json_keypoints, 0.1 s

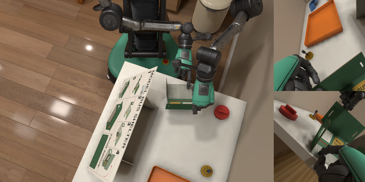R 395 192 -17, 40 -3 -92, 91 -6 40, 0, tips 33 78 95, 29 110 121, 5 41 64, -10 38 59, -22 38 54. L 561 203 127, 2 1 -100, -100 5 -2, 1, tips 18 -35 104, 19 -60 105, 6 -43 69, -10 -40 61, -21 -40 55. Base. Camera 820 31 1049, -31 -5 -95, -3 100 -5
{"right": {"points": [346.9, 194.6, 93.2, 385.8, 192.2, -20.7, 404.0, 191.0, -12.7], "thumb": [33.2, 77.8, 95.0], "index": [28.9, 109.7, 121.3], "middle": [5.4, 40.5, 64.1], "ring": [-9.8, 37.6, 59.1], "little": [-22.1, 37.7, 54.3]}, "left": {"points": [558.4, 201.8, 247.1, 550.4, 203.0, 126.9, 571.8, 202.0, 127.4], "thumb": [17.6, -35.0, 103.6], "index": [18.5, -59.5, 105.3], "middle": [6.2, -43.4, 69.1], "ring": [-9.5, -40.4, 60.8], "little": [-20.8, -40.0, 55.2]}, "base": [0.0, 0.0, 0.000]}

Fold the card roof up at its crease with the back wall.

{"right": {"points": [348.8, 194.3, 89.9, 385.7, 191.1, -24.7, 404.1, 190.0, -17.0], "thumb": [33.0, 78.3, 94.9], "index": [28.3, 101.5, 123.9], "middle": [5.4, 40.6, 64.2], "ring": [-10.2, 37.4, 59.1], "little": [-21.9, 37.4, 55.0]}, "left": {"points": [519.0, 203.3, 256.3, 524.4, 204.1, 136.0, 544.8, 203.2, 138.7], "thumb": [17.6, -35.6, 103.7], "index": [18.5, -59.3, 104.7], "middle": [6.2, -43.4, 66.1], "ring": [-9.6, -40.4, 58.7], "little": [-20.8, -39.9, 53.2]}, "base": [0.0, -0.1, 0.000]}
